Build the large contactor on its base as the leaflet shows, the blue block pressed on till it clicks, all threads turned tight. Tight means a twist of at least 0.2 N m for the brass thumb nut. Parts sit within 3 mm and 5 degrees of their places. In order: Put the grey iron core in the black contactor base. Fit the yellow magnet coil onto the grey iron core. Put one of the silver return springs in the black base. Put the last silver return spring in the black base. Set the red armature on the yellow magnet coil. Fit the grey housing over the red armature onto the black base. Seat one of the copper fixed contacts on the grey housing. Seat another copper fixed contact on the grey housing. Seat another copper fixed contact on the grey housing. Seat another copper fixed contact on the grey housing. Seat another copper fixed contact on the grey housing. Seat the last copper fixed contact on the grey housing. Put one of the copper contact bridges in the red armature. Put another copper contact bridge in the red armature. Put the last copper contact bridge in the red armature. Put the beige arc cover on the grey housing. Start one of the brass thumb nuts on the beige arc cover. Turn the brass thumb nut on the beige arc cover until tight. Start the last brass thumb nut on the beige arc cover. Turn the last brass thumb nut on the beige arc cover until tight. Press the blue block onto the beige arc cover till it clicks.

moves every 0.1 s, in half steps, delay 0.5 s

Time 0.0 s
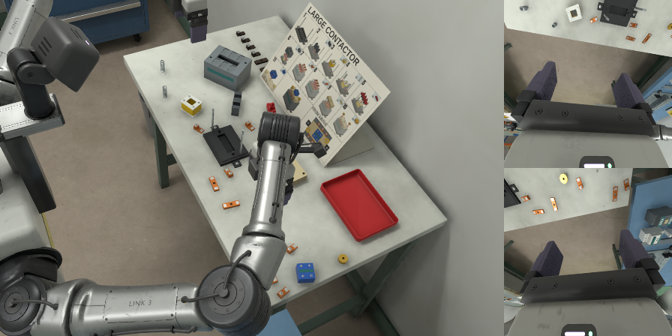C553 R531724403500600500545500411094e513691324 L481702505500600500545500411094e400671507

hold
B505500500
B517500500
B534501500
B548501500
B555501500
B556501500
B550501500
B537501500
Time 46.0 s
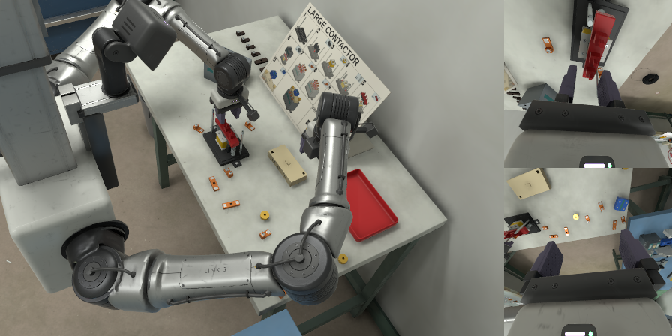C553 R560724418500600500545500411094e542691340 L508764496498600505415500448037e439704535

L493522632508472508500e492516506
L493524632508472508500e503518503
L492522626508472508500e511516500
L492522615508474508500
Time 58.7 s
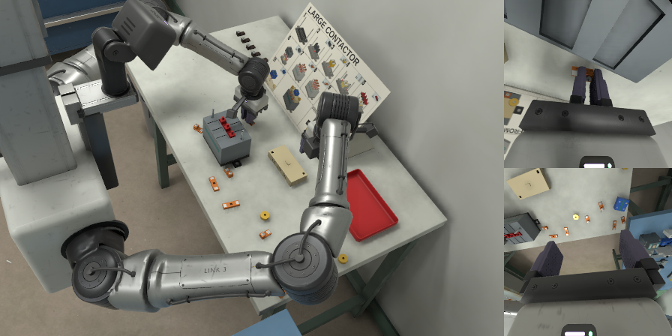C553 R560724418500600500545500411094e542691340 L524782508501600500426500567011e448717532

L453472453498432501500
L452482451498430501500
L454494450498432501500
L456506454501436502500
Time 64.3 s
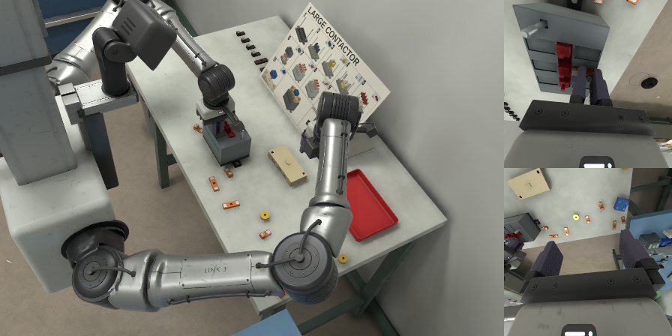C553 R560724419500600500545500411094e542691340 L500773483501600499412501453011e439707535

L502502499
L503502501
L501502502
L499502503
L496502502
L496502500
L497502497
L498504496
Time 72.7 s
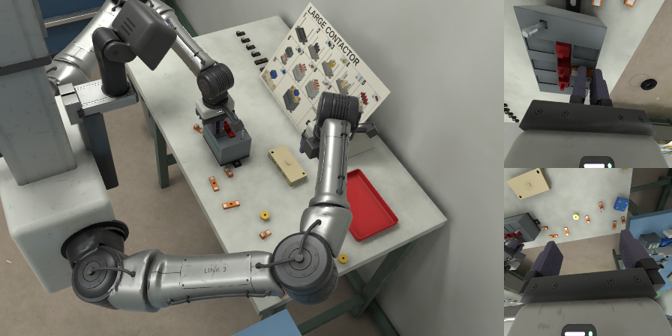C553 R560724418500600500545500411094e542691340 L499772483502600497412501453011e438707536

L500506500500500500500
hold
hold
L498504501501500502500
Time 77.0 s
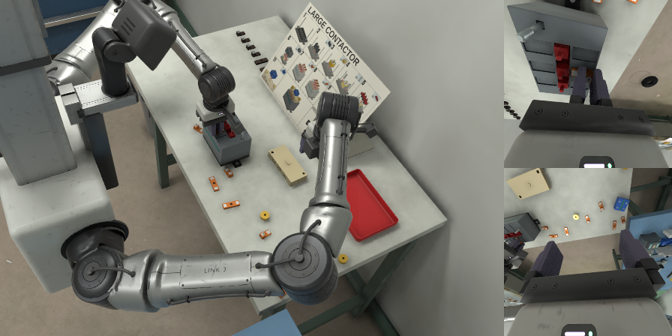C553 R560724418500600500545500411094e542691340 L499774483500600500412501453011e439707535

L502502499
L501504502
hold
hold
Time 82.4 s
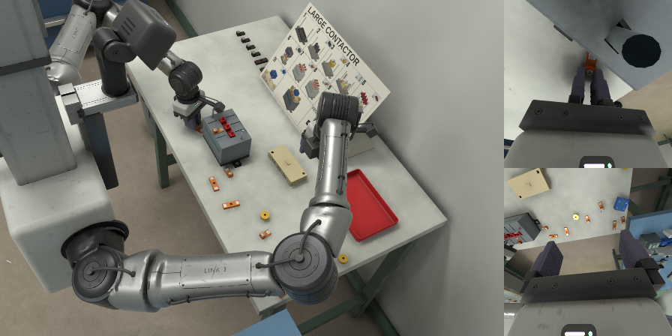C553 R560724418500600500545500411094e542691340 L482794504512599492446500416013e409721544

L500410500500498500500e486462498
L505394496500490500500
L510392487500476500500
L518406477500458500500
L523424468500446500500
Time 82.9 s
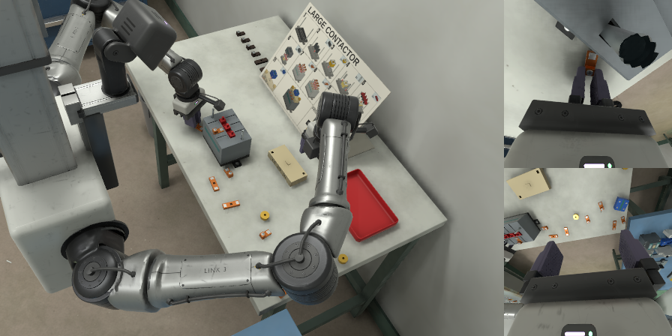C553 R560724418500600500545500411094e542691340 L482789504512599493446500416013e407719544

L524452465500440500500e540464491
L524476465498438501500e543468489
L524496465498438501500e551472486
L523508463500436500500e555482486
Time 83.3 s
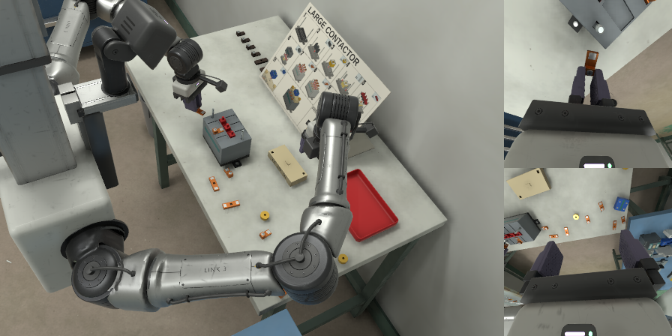C553 R560724418500600500545500411094e542691340 L483768503513599494456500410013e407710544

L523522463500438500500e558492487
L520534467500442500500e556500488
L516542477500456500500e546506490
L511542484499470498500
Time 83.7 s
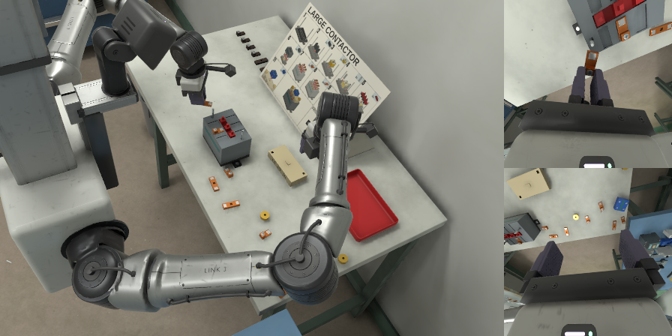C553 R560724418500600500545500411094e542691340 L488759496514599499497500400013e416704541

L505532491499484498500
L501520497
L500510500
hold
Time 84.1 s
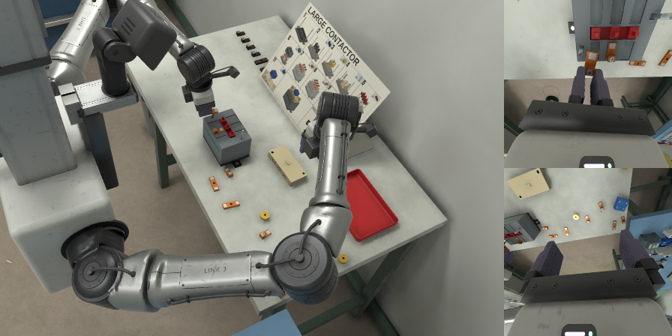C553 R560724418500600500545500411094e542691340 L492764489513599506538500408013e427703539

L500500500
hold
L500500500
L500506500
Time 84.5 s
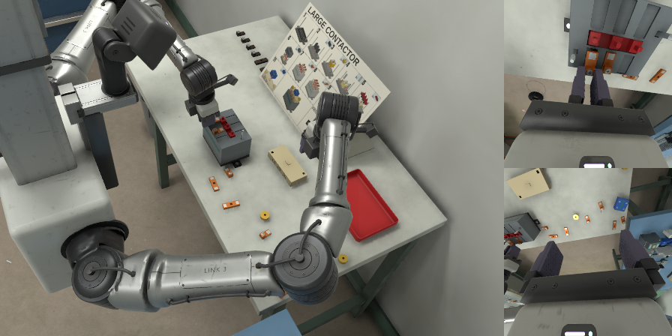C553 R560724418500600500545500411094e542691340 L493770487513599507547500412013e430705538

L500512500
L499514498
L500512500
hold
L500502500
hold
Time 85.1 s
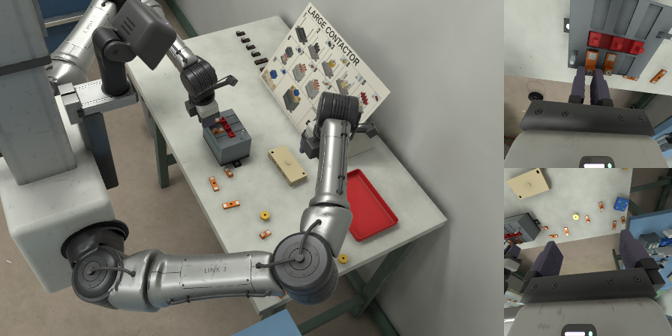C553 R560724418500600500545500411094e542691340 L493771487513599507547500412013e430706539

hold
L500502500500500500510
L500502500500500500505
hold
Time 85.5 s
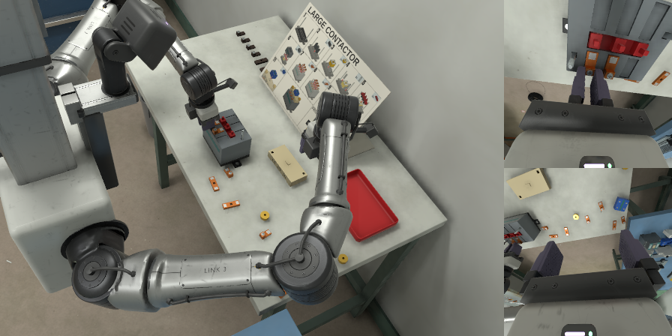C553 R560724418500600500545500411094e542691340 L493773487513599507547500412013e430707539

hold
L500500500
hold
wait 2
L500484500
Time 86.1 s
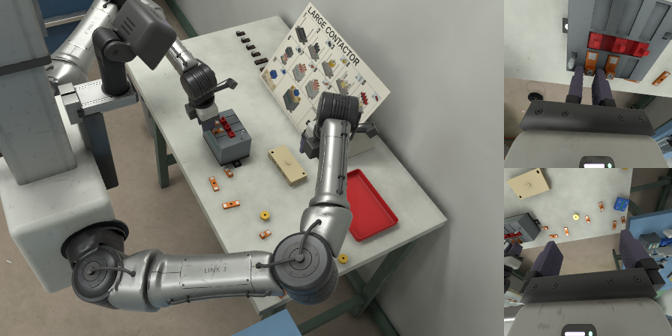C553 R560724418500600500545500411094e542691340 L493773487513599507547500412018e430707539

L500466500499500503500
L497446499495500509500
L497434499491500515500
L499436498491500515500e499468492
L499450498493500514500e501474493
L499468498e502484495
L500482500498500505500e501490497
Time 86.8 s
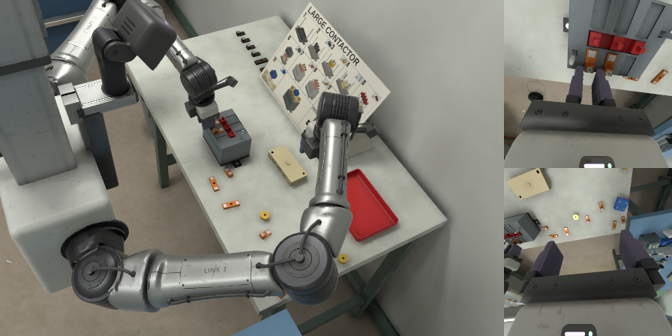C553 R560724418500600500545500411094e542691340 L493769487511599506547500412018e429704538

L500492500
hold
hold
B500500501
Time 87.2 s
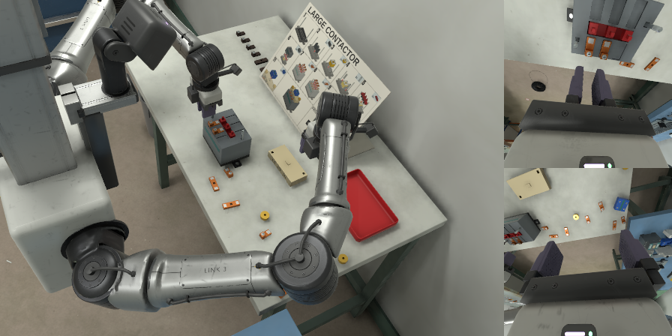C553 R560724418500600500545500411094e542691340 L493757487501600501547500412018e429699537

B497500509
B492500525
B485499543
B480500557
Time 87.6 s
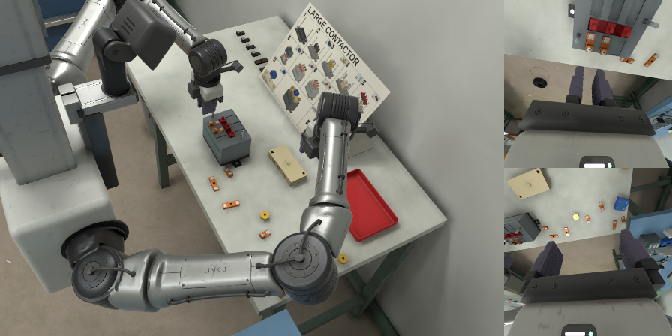C553 R560724418500600500545500411094e542691340 L493756487500600500547500412018e429698537

B477501566
B477502570
B478503567
B481504559
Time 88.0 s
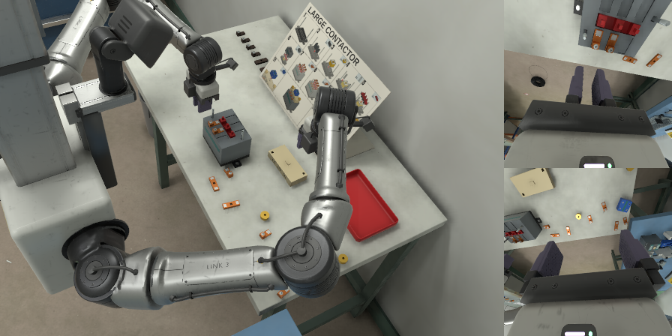C553 R556723426500600500551500414094e543691346 L485755490500600500553500415018e418698536

B485503545
B491502529
hold
hold
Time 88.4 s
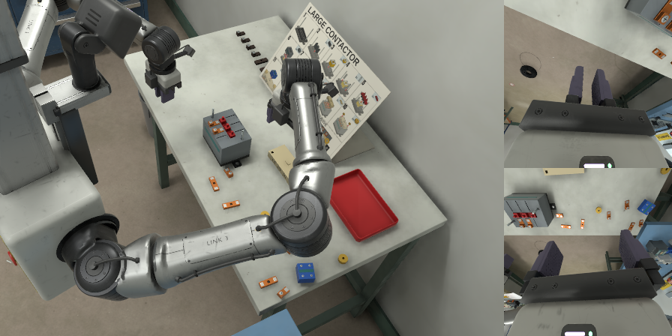C553 R538724447500600500566500425094e541691367 L456756497500600500568500427018e382698529

hold
L500500500
hold
hold
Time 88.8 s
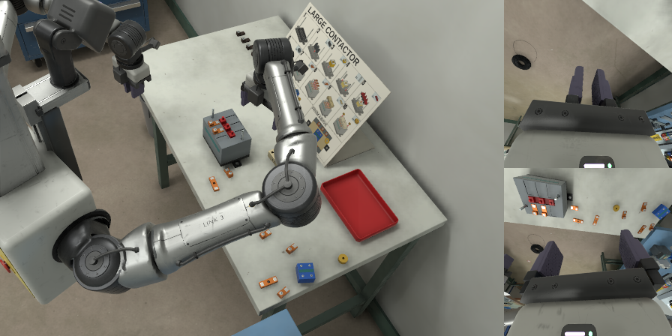C553 R528724457500600500573500432094e539691377 L441756498500600500575500433018e365698524

hold
R504510485500508500460
R508522468500516500460
R512538444500530500460
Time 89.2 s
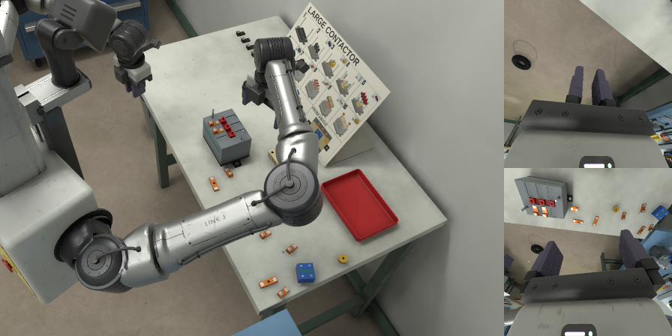C553 R529724457500600500573500431094e539691377 L442756498500600500574500433018e366698524

R517550425500540500460
R522564407500548500460
R523570400500552500460
R524572395498554501460e512534394
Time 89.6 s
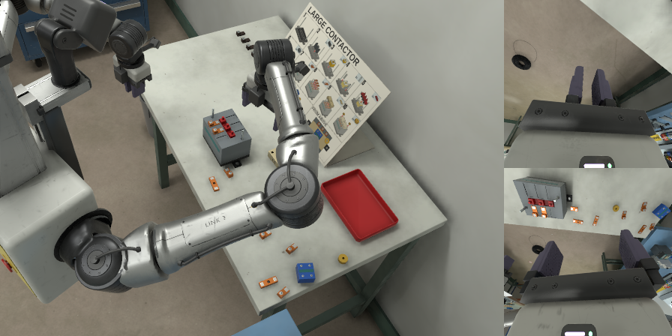C553 R530726454500600500569500428092e540692374 L442756499500600500574500433018e365698524

R524570395498556501467
R524570395500556500500
R524572395500556500500
R524572395500554500500
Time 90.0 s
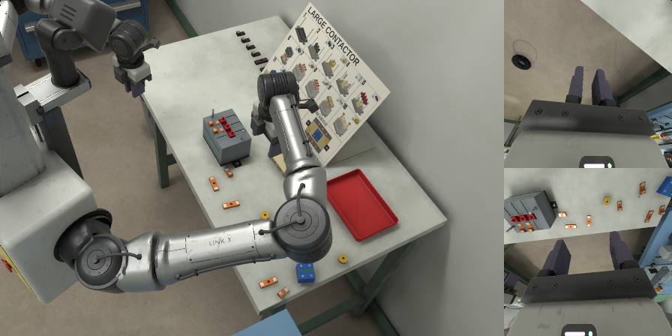C553 R534738436501600500542500409056e544698356 L442756498500600500574500433018e365698524

R522570396498554501500
R522570396500554500500
R524572397500556500500
R524572395500556500500
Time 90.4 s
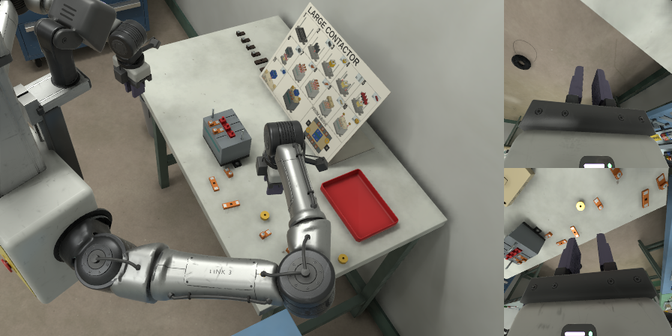C553 R538753415501600500504500400023e544707333 L442756498500600500574500433018e365698524

R524570395498554501500
R522568403500552500500
R521564414500546500500
R514560437500534500500
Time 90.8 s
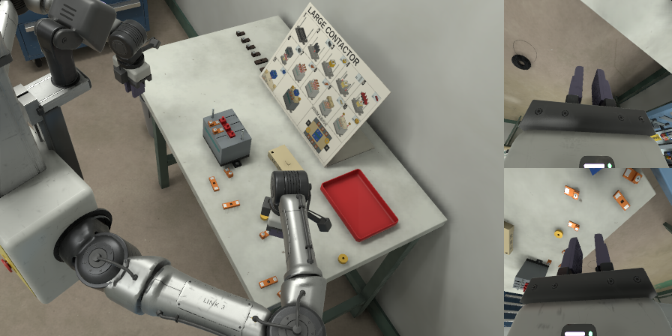C553 R543767394500600500465500406023e538717312 L442756498500600500574500433018e365698524

R507550462500520500500
R504534485
R503520497
R502510499
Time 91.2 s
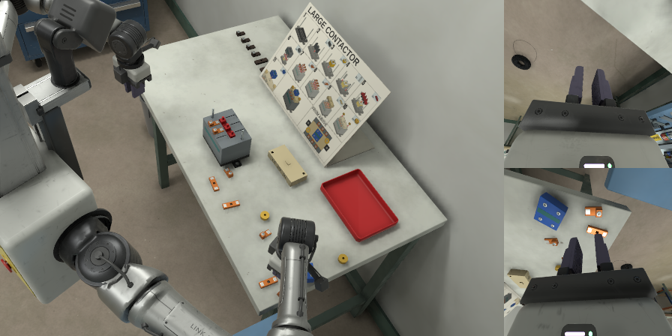C553 R547781373500600500434500425023e528725295 L442756498500600500574500433018e365698524

hold
R500500500
hold
hold
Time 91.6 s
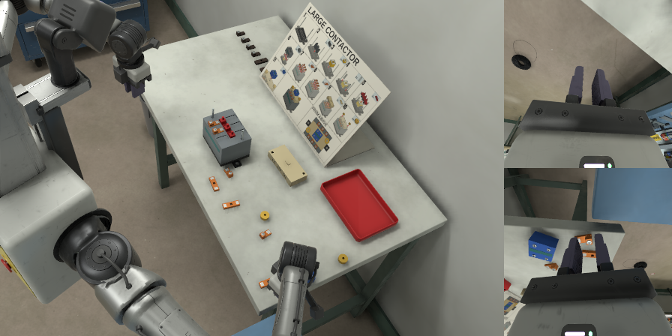C553 R548789368500600500427500432023e525726292 L442756498500600500574500433018e365698524

hold
R500512500500502500500
R497524499
R497526499
R498518501
R500510500
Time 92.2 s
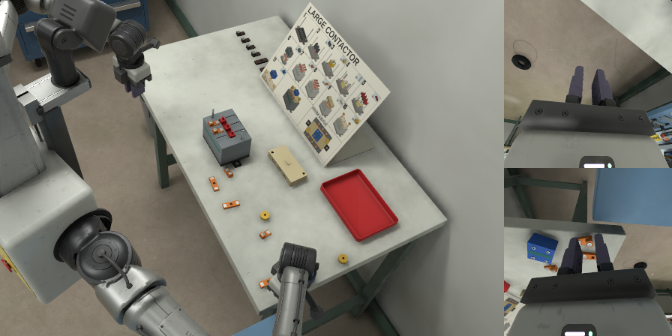C553 R549790368500600500427500431023e525726292 L442756498500600500574500433018e365698524

hold
hold
R500500500500500500477
hold
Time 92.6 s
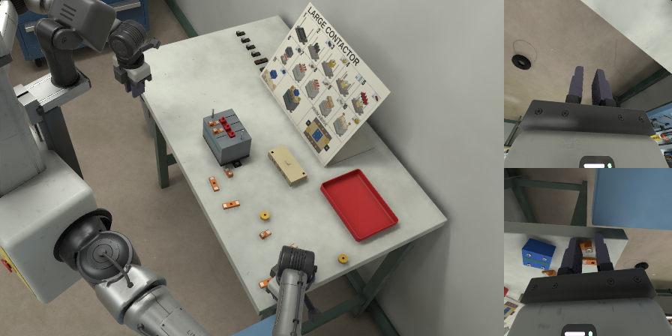C553 R548794368500600500427500432023e526726293 L442756498500600500574500433018e365698524

hold
hold
hold
hold
hold
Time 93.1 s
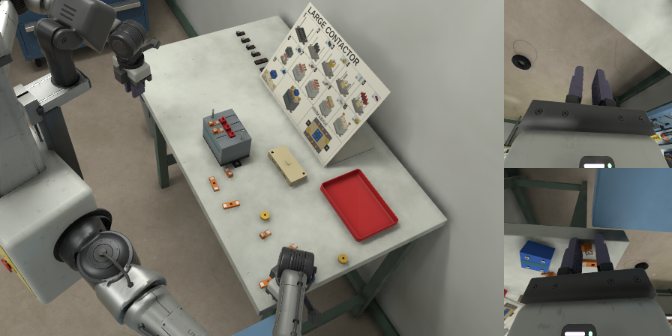C553 R548795368500600500427500432023e526726293 L442756498500600500574500433018e365698524

hold
R500482504500498500500
R497466512500492500500
R490458537500474500500
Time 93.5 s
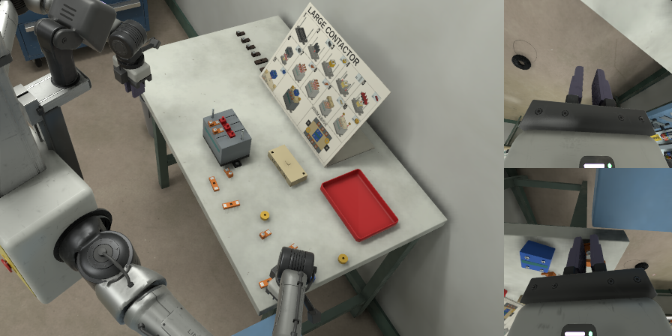C553 R548795368500600500427500432011e526726293 L442756498500600500574500433018e365698524

R485462564500456500500
R479466586500442500500e551478569 Le500502500
R477470596500434500500
R478470597500432500500
R477474596500432500500
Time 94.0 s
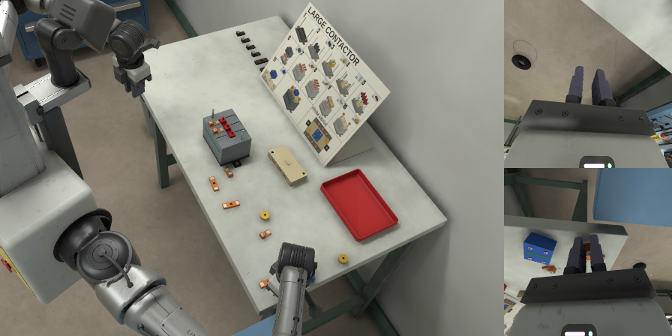C553 R547789371500600500432500427011e527726294 L442756498500600500574500433018e366698524

R475474596500432500500
R475474596500432500500e533468599
R475474596501432502500
R478472597500432500500
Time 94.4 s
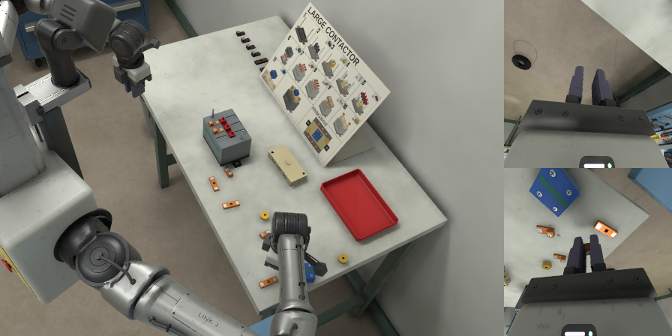C553 R543783390500600500471500404011e537721310 L442756498500600500574500433018e366699524

R475472596500434500500
R475472596500432500500
R476474598501432502500
R476474598503432501500e498482599
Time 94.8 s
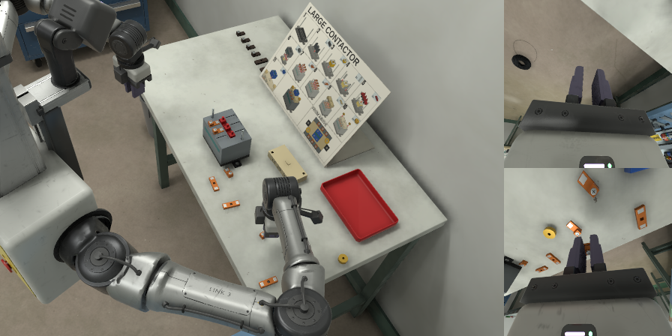C553 R538777410500600499519499402011e545715330 L442756498500600500574500433018e365699524

R475474596502432499500e493480597
R477472596502432499500e488482595
R477474596500432500500
R475472596500432500500
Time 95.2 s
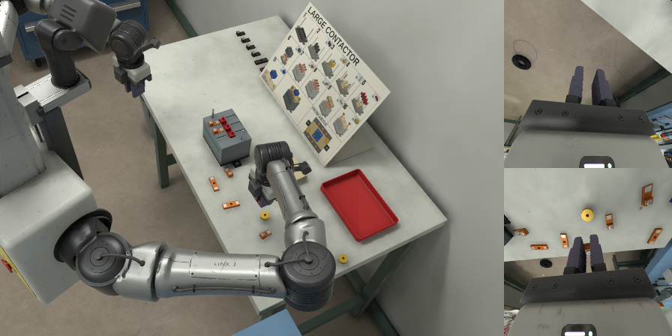C553 R533772430500600499563499422011e547711351 L442756498500600500574500433018e365699524

R475474596500432500500
R475474596500432500500
R477480596500432500500e464496591
R477488596502432499500
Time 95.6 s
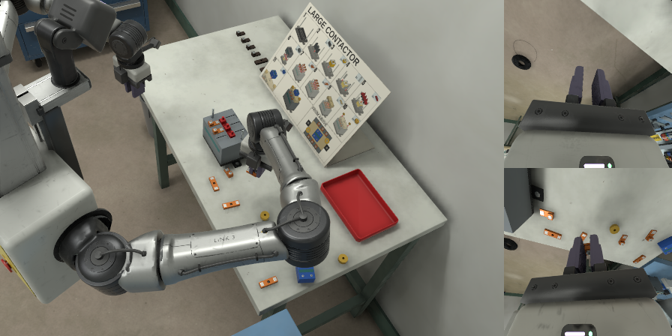C553 R528766450500600500592500460011e545708371 L442756498500600500574500433018e366699524

R479506590502436499500
R480524579502444499500
R486542552502464499500
R494548527502482499500
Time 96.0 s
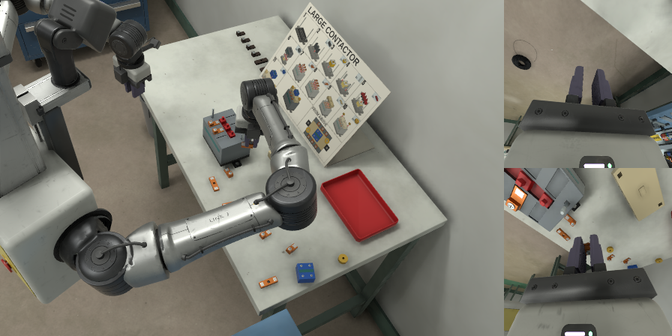C553 R523761470500600499600500508011e539707390 L442756498500600500574500433018e366698524

R501540506
R502524499500498500500
hold
hold
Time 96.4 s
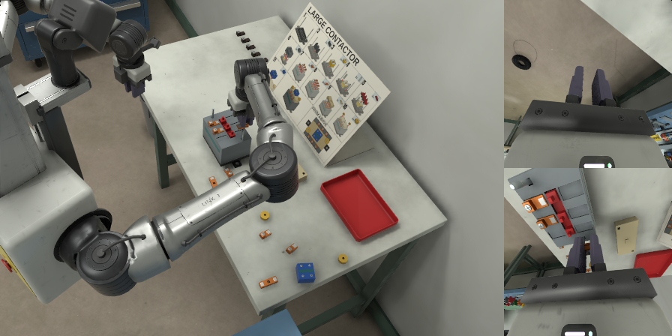C553 R519765486500600500590500545011e532712405 L442756499500600500574500433018e365699524

hold
hold
hold
R500508500
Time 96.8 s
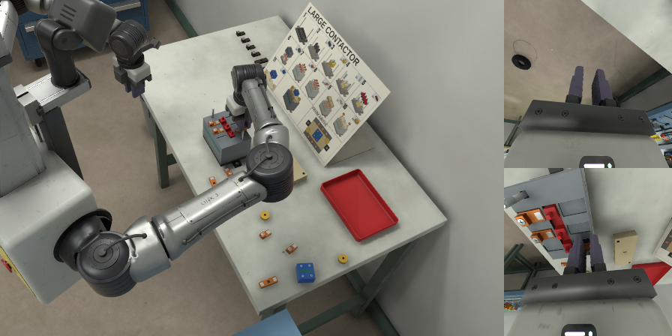C553 R519771486500600500588500547011e531715406 L442756498500600500574500433018e365699524

R500514500
R500518500e499504503
R500512500e499502503
R500506500e499500503
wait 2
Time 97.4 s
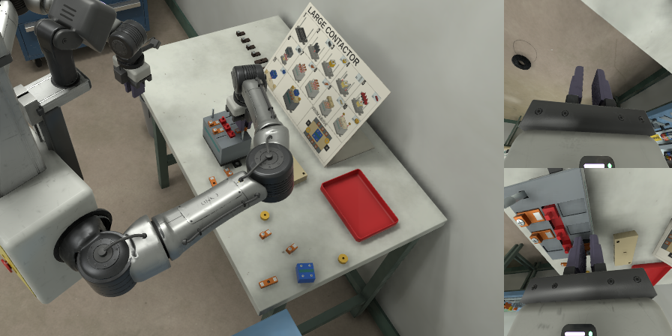C553 R519772486500600500588500547011e531716406 L442756498500600500574500433018e365699524

hold
R500502500500500500510
R500502500500500500505
hold
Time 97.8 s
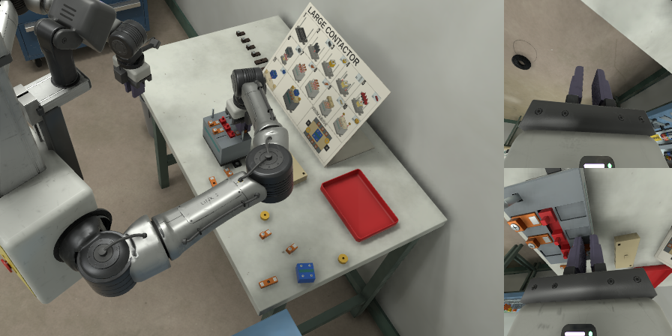C553 R519774486500600500588500547011e531716406 L442756498500600500574500433018e365699524

hold
hold
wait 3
R500482500
R501462497500498500510
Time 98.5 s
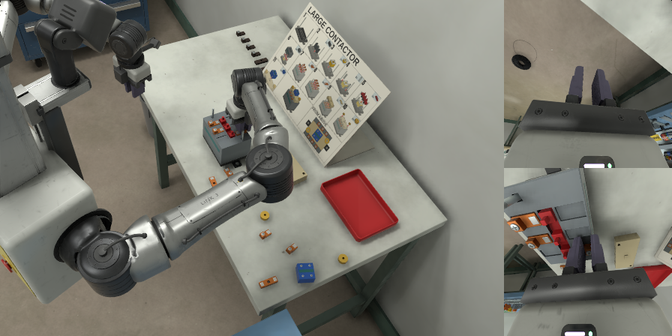C553 R519774486500600500588500547016e531716406 L442756498500600500574500433018e365699524

R508440483500490500500
R514436463500478500500
R527454433500460500500e534468434
R535482410500446500500
R539508400498440501500
R538524398498438501500
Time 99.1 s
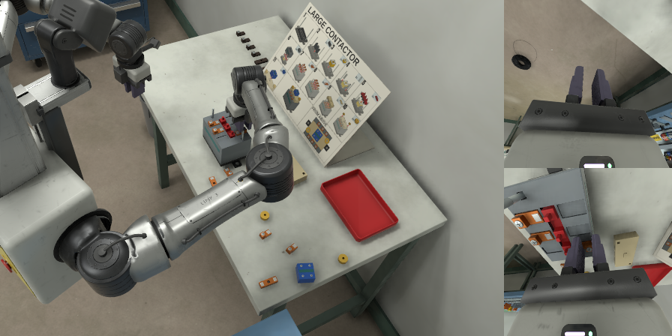C553 R519769486500600500588500548016e532713405 L442756498500600500574500433018e365699524

R539534395498436501500
R544538391500434500500e532520390
R545542388500432500500e525520388
R544544387498432501500e518524387
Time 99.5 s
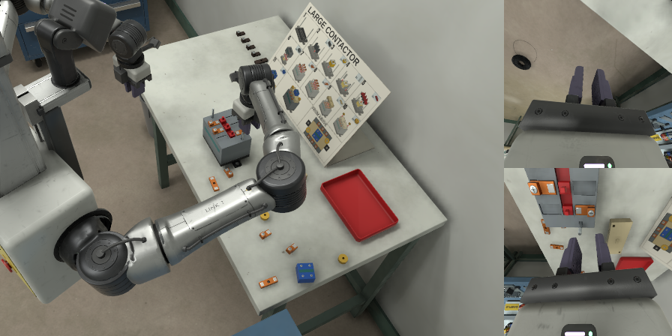C553 R525761472500600500569499572026e540710388 L442756498500600500574500433018e365699524

R544544387498432501500e510522389
R545542388500430500500
R545540388500430500500
R543542389498432501500
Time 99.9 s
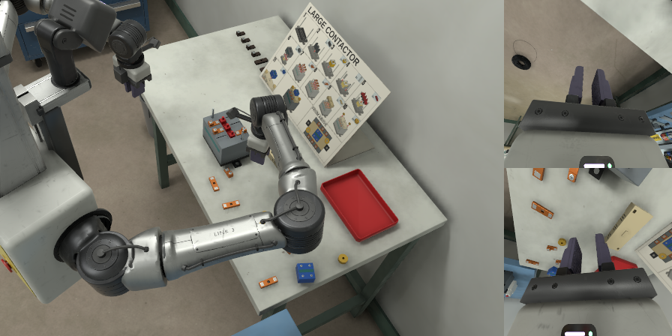C553 R533768450500600500530499595026e547714366 L442756498500600500574500433018e365699524

R542542392497436499500
R537538401500440500500
R530534423500452500500
R520530447500466500500
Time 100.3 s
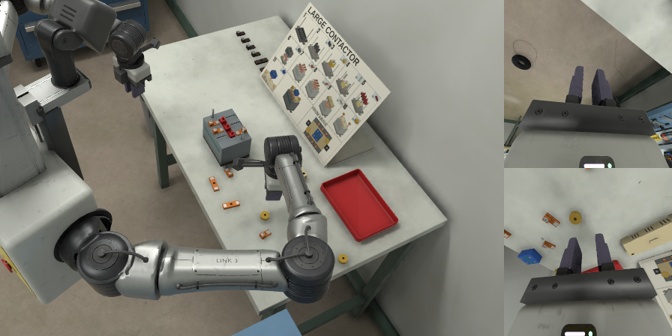C553 R542777426500600500481500598026e547719343 L442756498500600500574500433018e365699524

R512524473500482500500
R504518489500492500500
hold
hold
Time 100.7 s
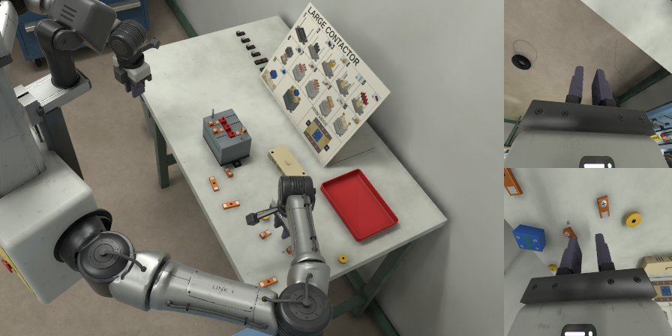C553 R550785405500600500441500580026e543723324 L442756498500600500574500433018e365699524

hold
R500514500e502498505
R500526500500498500500e503498507
R500526500e502500504
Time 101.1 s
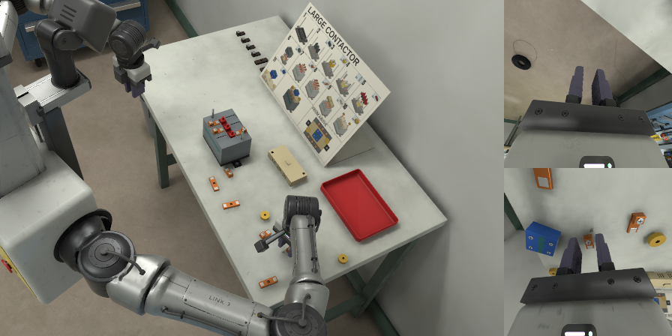C553 R552790400500600500431500572026e542725321 L442756498500600500574500433018e365699524

R500518500e501504502
hold
hold
hold
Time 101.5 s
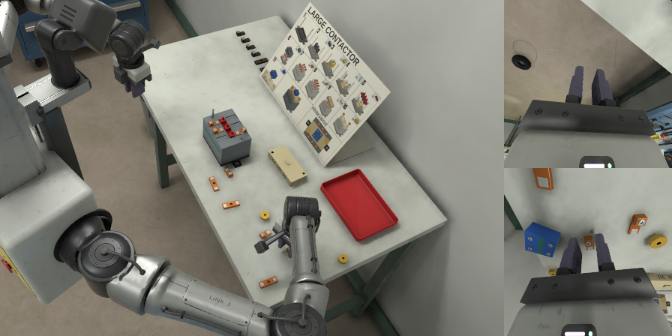C553 R552792400500600500431500573026e543725322 L442756498500600500574500433018e365698524

R500500500500500500481
hold
hold
hold
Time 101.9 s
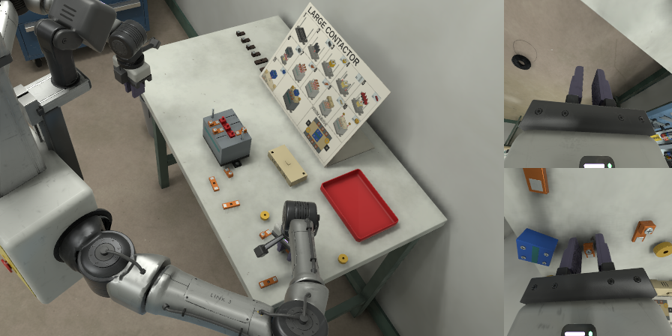C553 R552795400500600500431500572026e543725322 L442756498500600500574500433018e365699524

hold
hold
hold
hold
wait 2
